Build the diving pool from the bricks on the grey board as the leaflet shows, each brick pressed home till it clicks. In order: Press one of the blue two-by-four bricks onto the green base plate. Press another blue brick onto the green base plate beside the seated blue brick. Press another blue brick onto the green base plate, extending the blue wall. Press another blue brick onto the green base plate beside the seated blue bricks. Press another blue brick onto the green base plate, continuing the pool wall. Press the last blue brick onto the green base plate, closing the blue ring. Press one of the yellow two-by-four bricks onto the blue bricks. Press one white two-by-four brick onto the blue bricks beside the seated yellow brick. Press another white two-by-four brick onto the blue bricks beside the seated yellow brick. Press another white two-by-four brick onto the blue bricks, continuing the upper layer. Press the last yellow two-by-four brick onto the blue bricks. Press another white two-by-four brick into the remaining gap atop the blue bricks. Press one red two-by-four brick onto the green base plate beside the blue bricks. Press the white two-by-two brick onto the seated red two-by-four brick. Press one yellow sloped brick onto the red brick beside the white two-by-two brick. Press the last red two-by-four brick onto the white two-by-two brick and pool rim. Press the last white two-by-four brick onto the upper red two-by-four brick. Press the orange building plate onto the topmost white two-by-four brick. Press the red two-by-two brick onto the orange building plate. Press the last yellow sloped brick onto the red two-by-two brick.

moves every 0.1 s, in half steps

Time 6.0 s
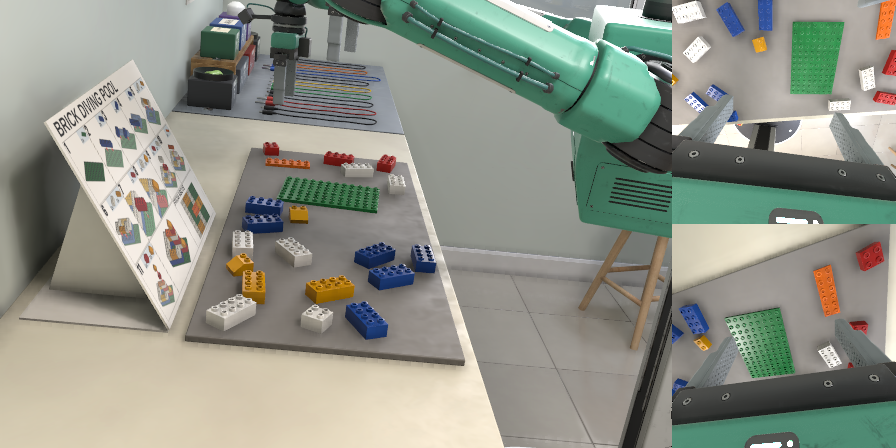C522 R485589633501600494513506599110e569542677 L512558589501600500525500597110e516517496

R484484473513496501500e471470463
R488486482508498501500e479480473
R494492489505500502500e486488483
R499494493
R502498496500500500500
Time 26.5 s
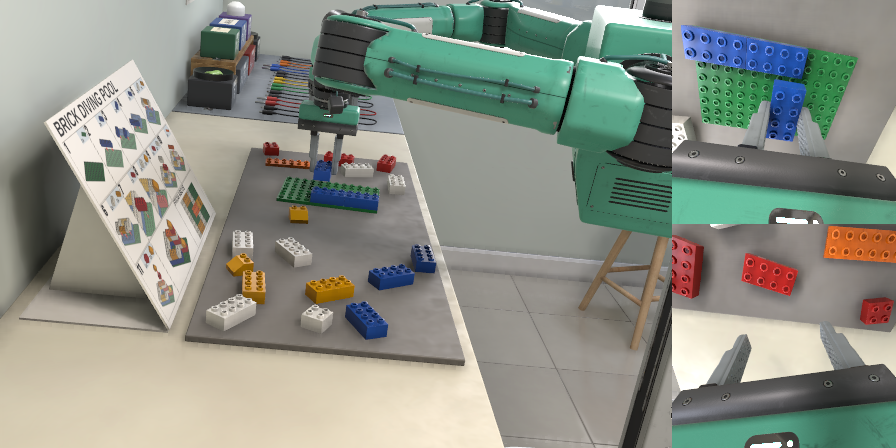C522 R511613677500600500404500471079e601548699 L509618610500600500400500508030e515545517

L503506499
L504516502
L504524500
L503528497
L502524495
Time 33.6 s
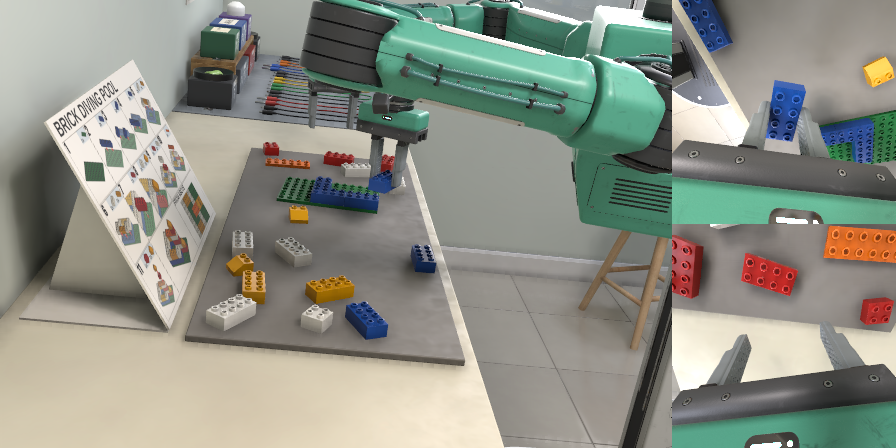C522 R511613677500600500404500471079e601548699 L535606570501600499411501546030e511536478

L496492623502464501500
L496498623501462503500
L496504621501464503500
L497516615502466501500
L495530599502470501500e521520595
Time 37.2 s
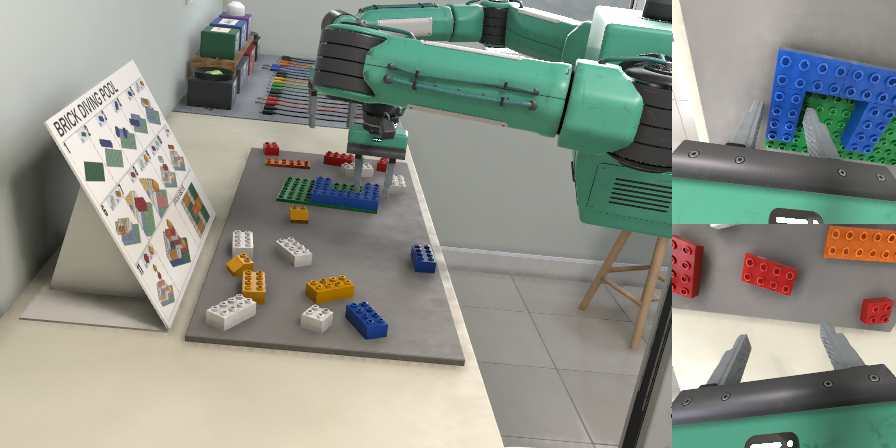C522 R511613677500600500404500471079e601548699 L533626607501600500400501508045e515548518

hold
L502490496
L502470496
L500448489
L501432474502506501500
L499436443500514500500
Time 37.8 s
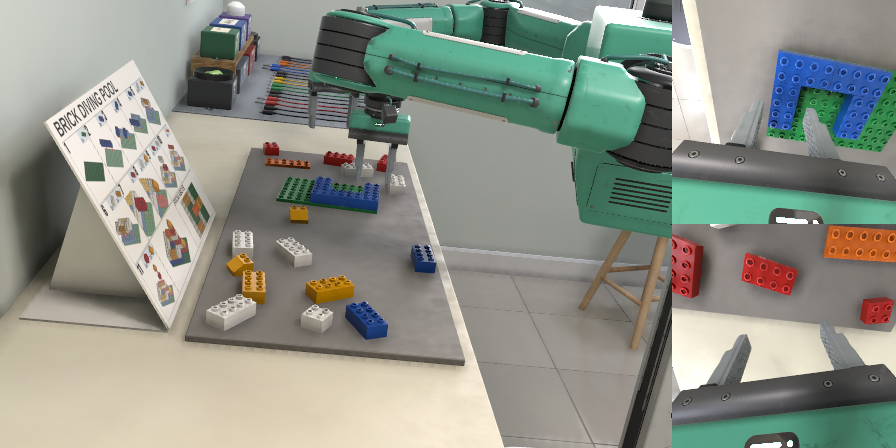C522 R511613678500600500404500471079e601548699 L533617605500600500401500510045e514543514

L495452408500522500500
L494472386500526500500
L494484377500528500500e489486388
L496494376498528499533e495490384
L496500376498530499500e502500383
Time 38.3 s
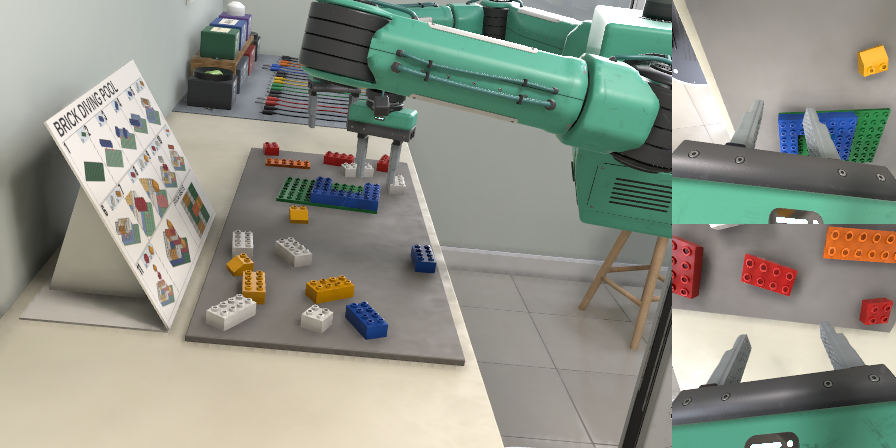C522 R511613677500600500404500471079e601548699 L531609576500600500406500533053e511537486

L496506376500530500500e510504375
L494508375500528500500e519504375
L494508375498528499500
L495510378498530499500
L495514378498530499500
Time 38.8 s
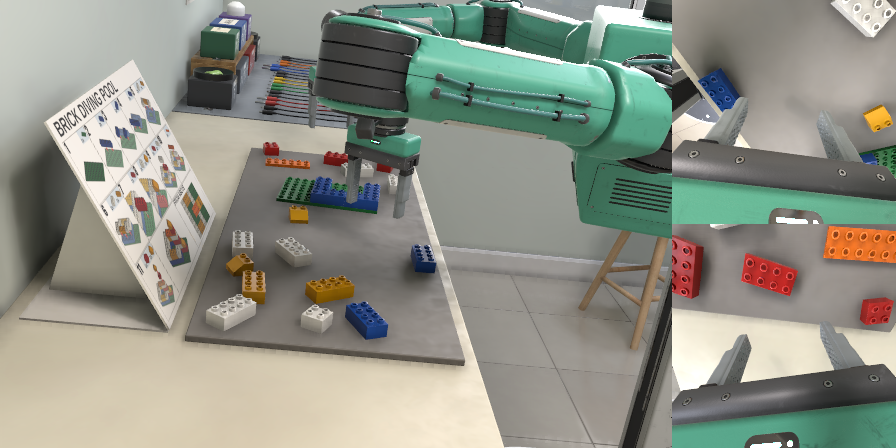C522 R511613677500600500404500471079e601548699 L530611543500600501418500558078e517539451

L495514378498528499500e556510378
L495516378500528500500
L495516379500528500500
L496516380498528499500
L494516381497528501500
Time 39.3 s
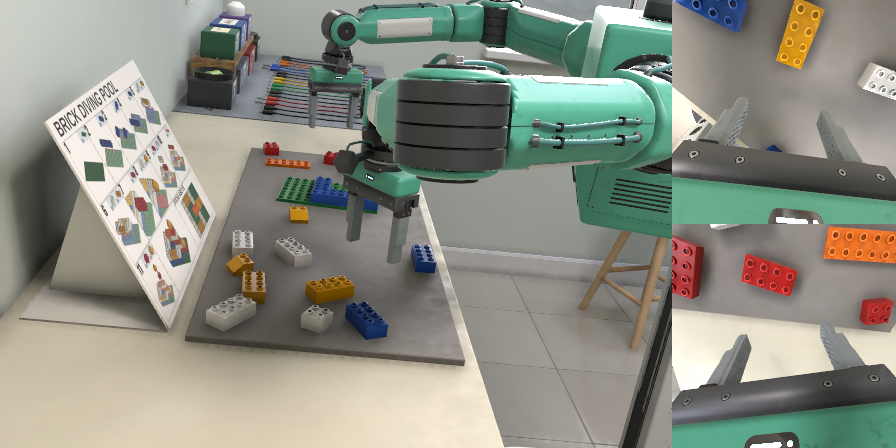C522 R511613677500600500404500471079e601548699 L528616510500600501437500577078e537543418

L495518384499528502500e602520408
L496518386500528500500e607518416
L497516404500524500500e590516440
L497510433498516499500
L499506462497510501500
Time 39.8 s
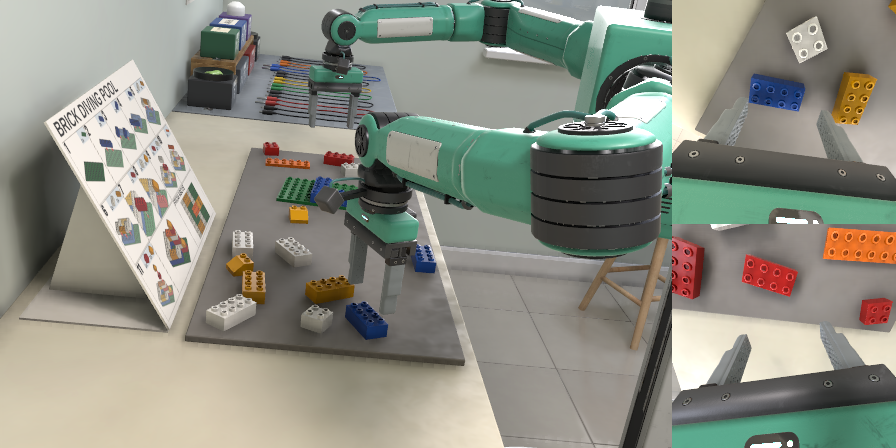C522 R511612677500600500404500471079e601548699 L526620483500600501455500590078e563548398

L499502487
hold
L500498500500500500500
hold
hold
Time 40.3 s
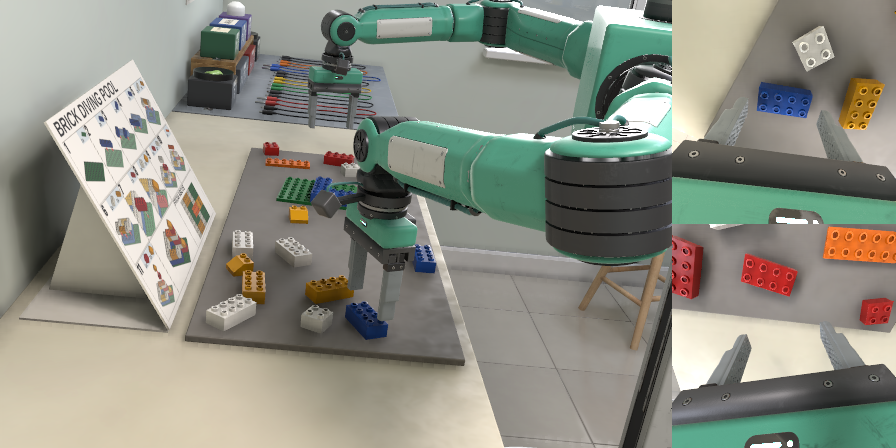C522 R511613677500600500404500471079e601548699 L526621481500600500457500590078e565549397

hold
hold
hold
L501498503
hold
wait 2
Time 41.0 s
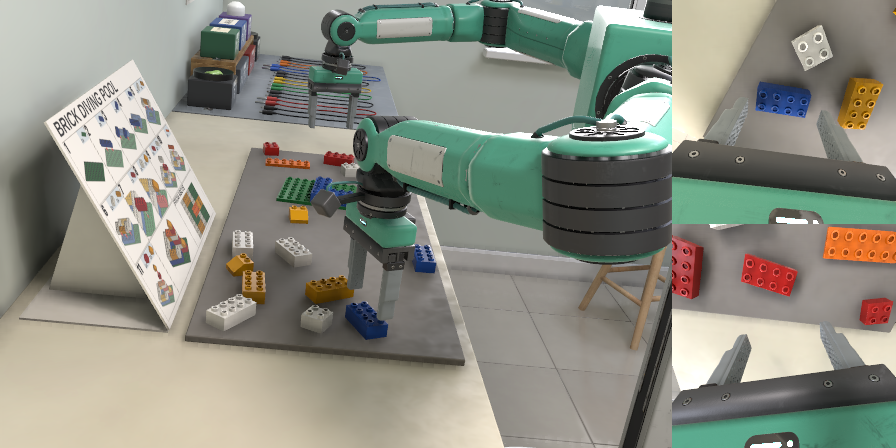C522 R511613677500600500404500471079e601548699 L526621481500600500457500590078e564549397

L503508499
L501516498
L499524497
L501530498
L503524499
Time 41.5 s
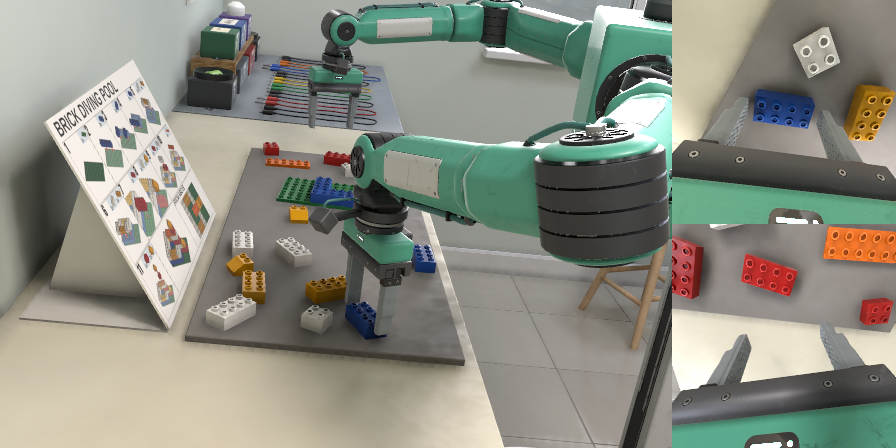C522 R511613677500600500404500471079e601548699 L525627481500600500457500590078e564550398

L503512499500500500460
L502504501500500500460
L502500501500500500460
L502500501500500500490
L502496501500500500490
L501482507500498500490
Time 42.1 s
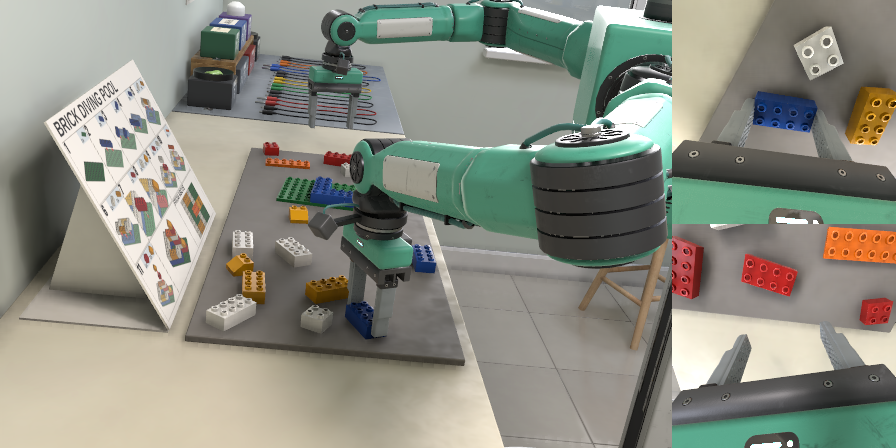C522 R511613677500600500404500471079e601548699 L526628481501600500457500590062e563550398

L503466519500496500500
L504452550500490500500
L505444581500482500500
L505450603500478500500e400466572
L505460612500476500500e394462591
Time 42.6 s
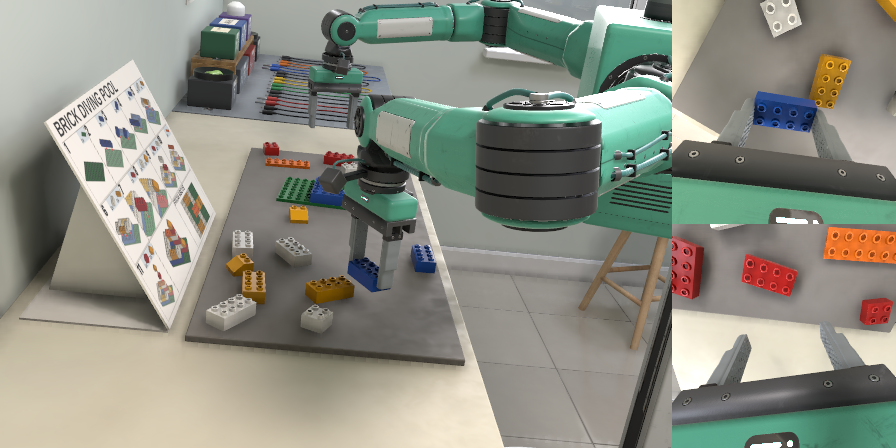C522 R511612677500600500404500471079e601548699 L526616497500600500446500584062e548545408

L505468616500476500500
L505472616502476501500
L505474616502474501500
L505478616502474501500e426476618
L507482617500474500500e435474622
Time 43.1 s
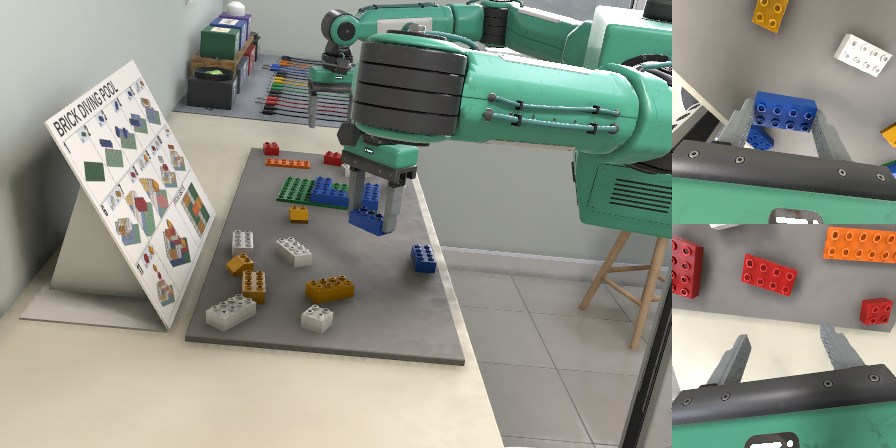C522 R511612677500600500404500471079e601548699 L527609529500600500428500569062e524537437

L506484619500474500500
L504488618502474501500
L504488618502474501500
L504490618502476501500e475492625
L506492619502476501500
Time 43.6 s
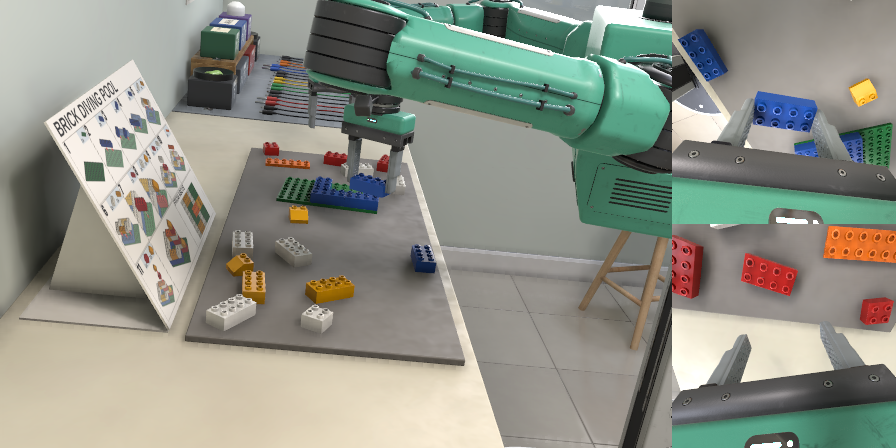C522 R511613677500600500404500471079e601548699 L528606562501600499413501550062e512534472

L504494618502474501500
L505496616502474501500
L503498615502474501500
L503500617501474503500
L503504617501474503500e521508615
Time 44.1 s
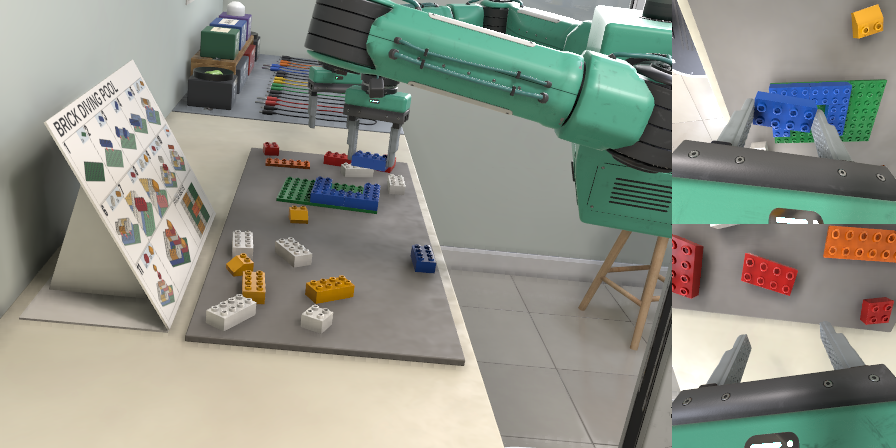C522 R511613677500600500404500471079e601548699 L530605595501600499404501527062e513535505

L503510615502476501500e528512613
L501518606502478501500
L502528589502480501500
L500550550
L497568516501496503500
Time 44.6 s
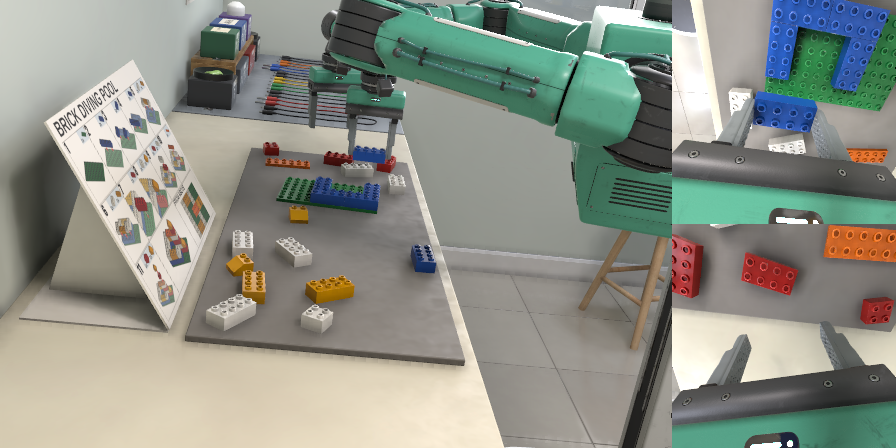C522 R511613678500600500404500471079e601548699 L531613621501600499400501509062e520541529

L496566498
L497548497502500501500
L502524496
L502508496
hold
